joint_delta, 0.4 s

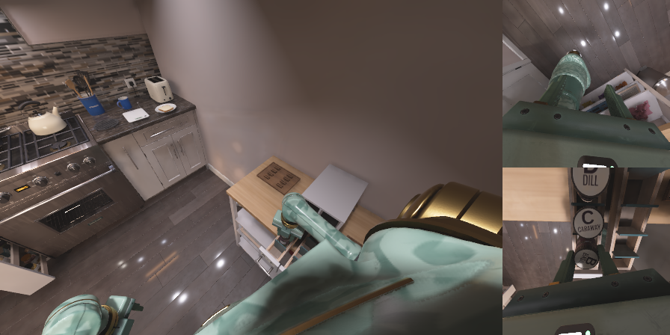R joints -15 21 -3 111 57 -115 109, 255 -309 991, -1 0 -100, -87 -48 1, 40. L joints -8 24 -20 115 61 -121 124, 271 235 1017, 0 -1 -100, 82 -57 1, 71. Torso joints 619. Base. Head -31 45. Camera 83 -43 1660, 61 -37 -70, -52 -85 0

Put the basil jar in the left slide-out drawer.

R501500499496498504498511 B500500500 E501500
